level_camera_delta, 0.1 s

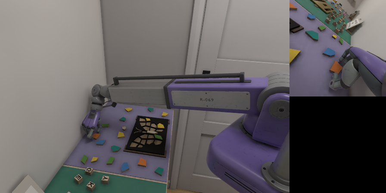R -239 644 759, 0 100 0, -28 0 -96, 22, tips 16 19 106, 16 77 105, 6 36 86, -8 32 78, -18 32 70. Base. Camera 650, 1 47 88, 100 -2 0

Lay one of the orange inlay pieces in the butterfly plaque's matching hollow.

R500502501500500500497t501504499i501497500m500500500r500500499l501499499 B500500500
